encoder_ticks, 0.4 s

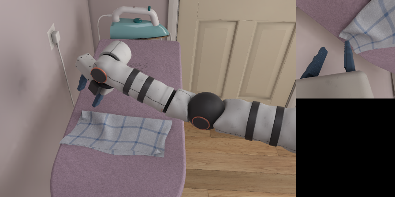R joints 75 21 31 4 -81 -72, 622 -440 963, 40 -17 -90, -72 56 -42, 60. Torso joints 722. Camera 418 246 1562, 4 -76 -64, -100 -6 0
2900,2290,2400,2094,1124,1223,60,722

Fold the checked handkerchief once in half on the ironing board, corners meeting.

2974,2286,2341,2075,1028,1222,60,722
